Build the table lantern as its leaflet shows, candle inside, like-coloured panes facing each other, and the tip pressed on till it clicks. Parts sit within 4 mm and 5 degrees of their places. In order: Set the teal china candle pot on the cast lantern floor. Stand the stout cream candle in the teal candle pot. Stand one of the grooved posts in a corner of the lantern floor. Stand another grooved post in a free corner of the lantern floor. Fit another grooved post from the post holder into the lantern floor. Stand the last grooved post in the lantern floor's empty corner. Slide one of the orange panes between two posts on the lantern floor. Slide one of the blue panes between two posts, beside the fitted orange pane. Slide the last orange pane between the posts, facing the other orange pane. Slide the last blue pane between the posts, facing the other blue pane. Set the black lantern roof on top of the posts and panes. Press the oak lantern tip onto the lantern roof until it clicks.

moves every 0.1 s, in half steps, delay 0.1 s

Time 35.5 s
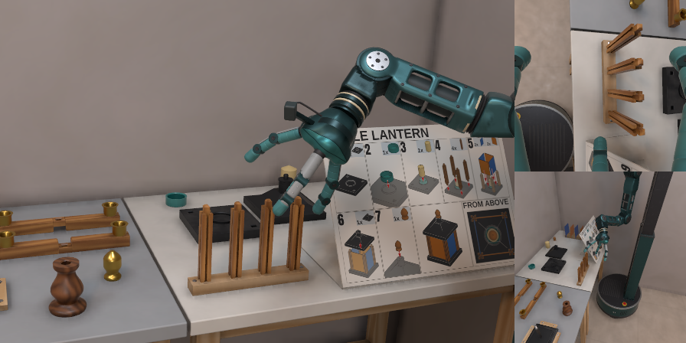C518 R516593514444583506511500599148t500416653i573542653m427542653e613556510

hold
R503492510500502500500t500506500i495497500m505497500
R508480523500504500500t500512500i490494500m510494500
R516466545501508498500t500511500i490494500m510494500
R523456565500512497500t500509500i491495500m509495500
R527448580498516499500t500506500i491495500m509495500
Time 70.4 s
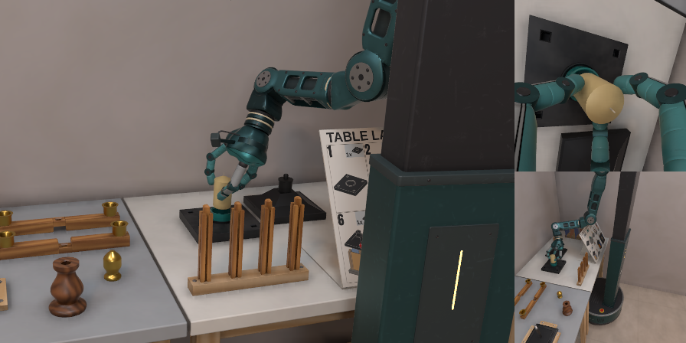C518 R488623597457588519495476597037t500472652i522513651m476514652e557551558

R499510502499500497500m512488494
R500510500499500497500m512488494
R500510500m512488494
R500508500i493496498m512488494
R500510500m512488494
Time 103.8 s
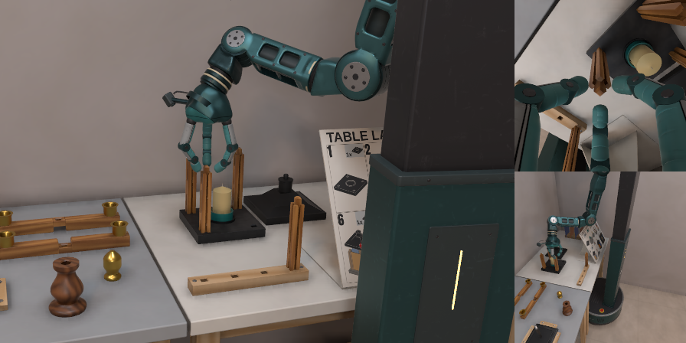C518 R481601578499600501581500559032t500476652i521512652m479512652e553551555

R557456450505500519500
R575464435506500522500
R583470431506500522500
R586480430504500514500
R586488430501500505500
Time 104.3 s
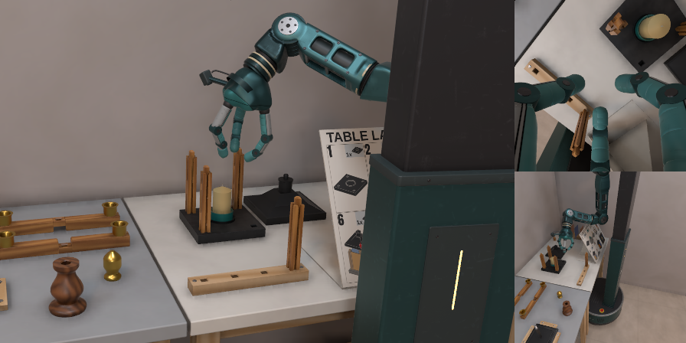C518 R500592563482598506580511559038t500473652i523513652m476514652e580551539

R581500429498500496500
R578512430495500488500
R573526432493500480500
R568534436493500477500
R550536451492502482500
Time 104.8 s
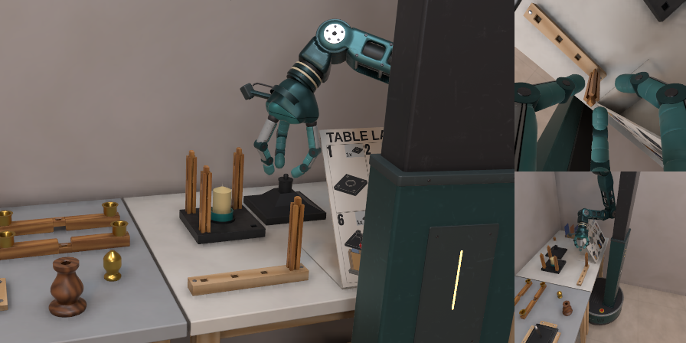C518 R520596545494600502581504559038t500473652i523513652m476514652e602545537

R531530467495502488500
R515518483497500494500
hold
R500502500
hold
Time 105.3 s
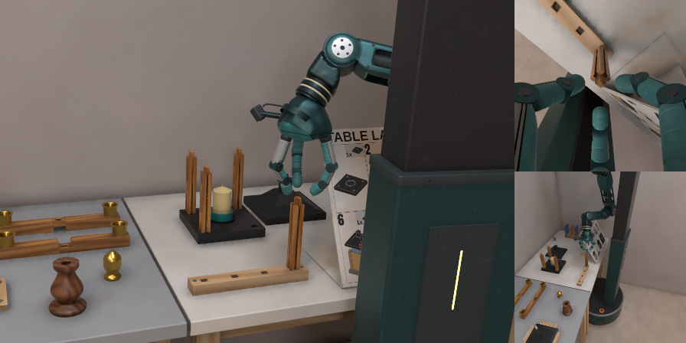C518 R525600540500600500581500558038t500473652i523513652m476514652e605544540

R500502500
R499516502
R497532501
R497542501
R500542500
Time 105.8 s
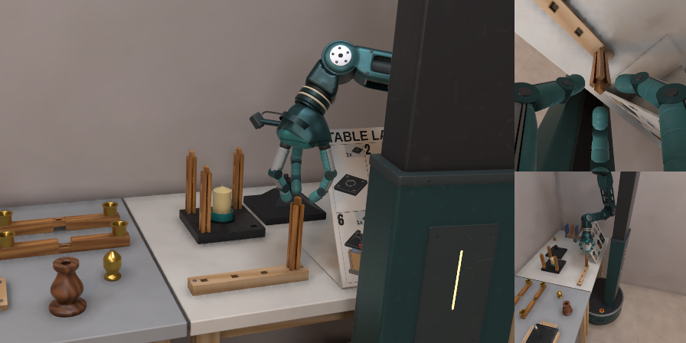C518 R525606540500600500581500558038t500473652i523513652m476514652e604544540

R500534500
R500526500
R500514500
hold
hold
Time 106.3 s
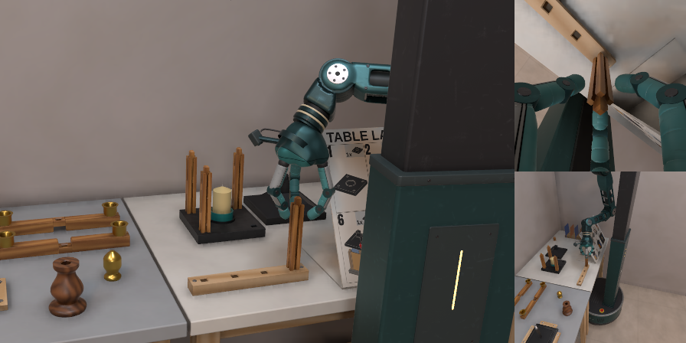C518 R525611540500600500581500558038t500473652i523513652m476514652e604545540

Rt500502500i498499500m502499500
Rt500504500i496498500m504498500
Ri496498500
Rt500504500i496498500m504498500
Rt500504500i496497500m504498500
Rt500504500i496498500m504498500
Rt500504500i496497500m504498500
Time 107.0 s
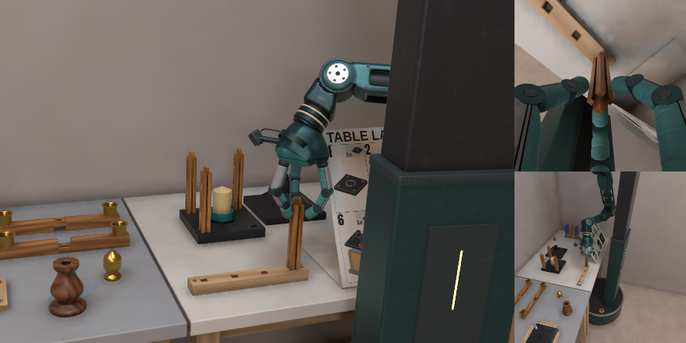C518 R525611540500600500581500558025t500479652i518510653m482511652e604545540

Rt500504500i496497500m504498500
Rt500504500i498499500m501499500
Rt500501500i497498499m503498499
Rt500504498i493496496m507496496
Ri492496496m508496496
hold
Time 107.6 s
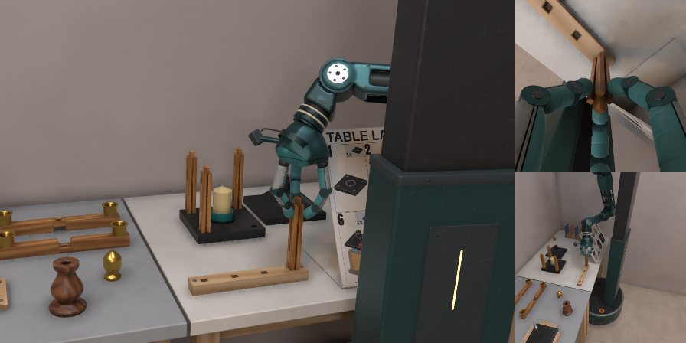C518 R525611540500600500581500558019t500482652i515509653m484509652e604545540

hold
R500482500
R499464502
R493458512t500504498
R482462527
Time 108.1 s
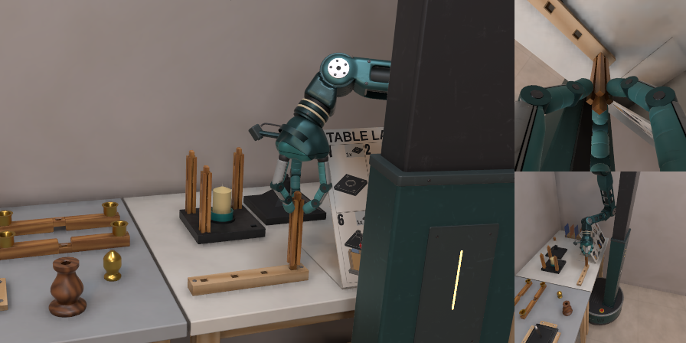C518 R524607541500600500581500558019t500482652i515509652m484509652e603545539

R465462551501500498500
R452462574
R449472591
R453484600
R463500606
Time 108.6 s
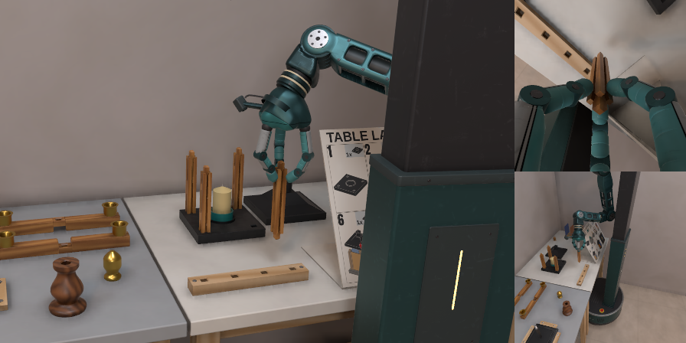C518 R514598558500600500581500558019t500482652i515509652m484509652e583551537

R472514607
R477524602
R480530597
R486530575
R489526549
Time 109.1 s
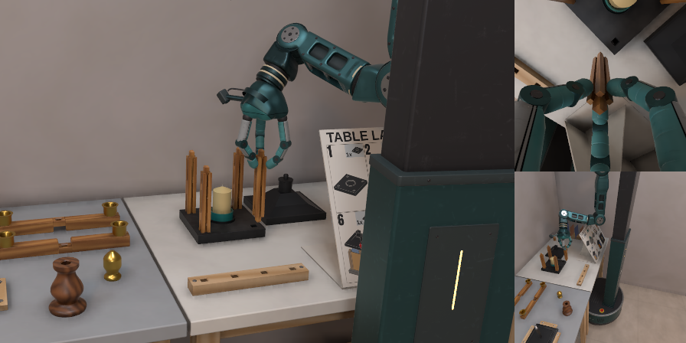C518 R507603584500600500581500558019t500482652i515509652m484509652e566553548

R496516523
hold
hold
hold
hold
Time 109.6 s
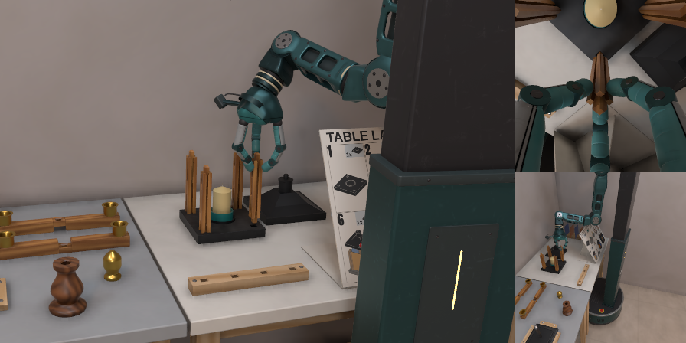C518 R506606589500600500581500558019t500482652i515509652m484509652e564552550

hold
R497502501
R497506501500498500500
R500508500
R500510500
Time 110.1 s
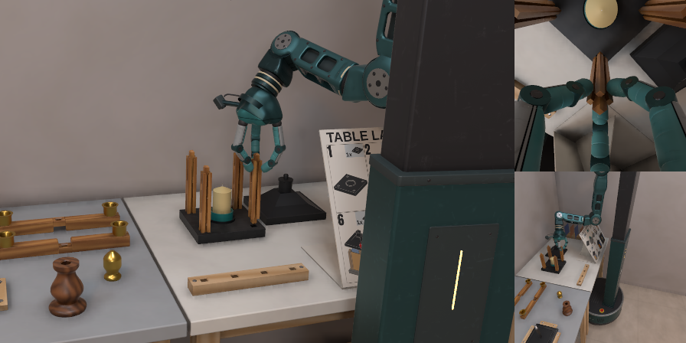C518 R506607589500600500581500559019t500482652i515509652m484509652e564552550

R500510500
R500510500
R500510500
R500510500
R500510500
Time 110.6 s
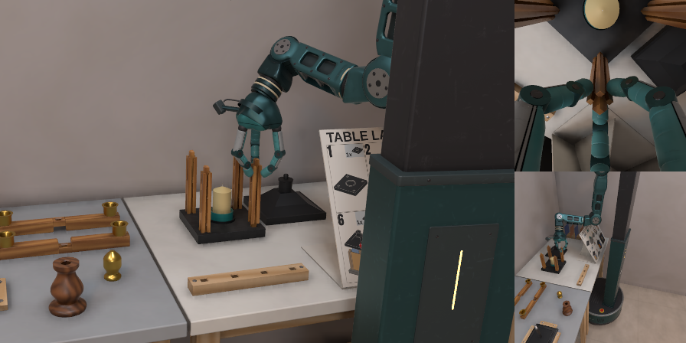C518 R506609589500600500581500559019t500482652i515509652m484509652e564552550

R500510500
R500508500
hold
hold
Rt500502499i497498498m503498498
